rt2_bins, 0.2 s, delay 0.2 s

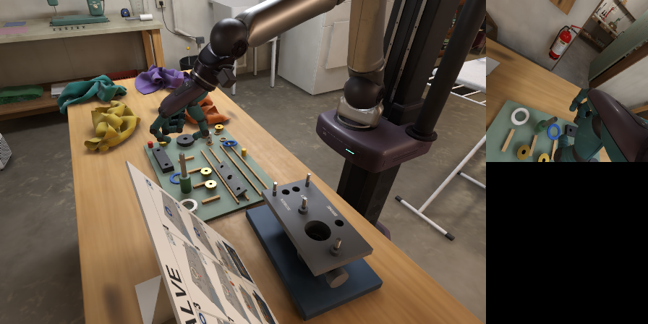R 653 38 139, 0 1 -100, 97 -23 0, 29, tips 16 17 107, 16 77 107, 6 44 74, -10 40 66, -21 39 60. Base. Camera 793 585 492, -38 -71 -59, -89 46 1

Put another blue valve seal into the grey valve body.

0 129 126 97 128 129 114 178 128 128 128 128 128 128 128 128 128 128 128 128 128 128 128 128 128 128
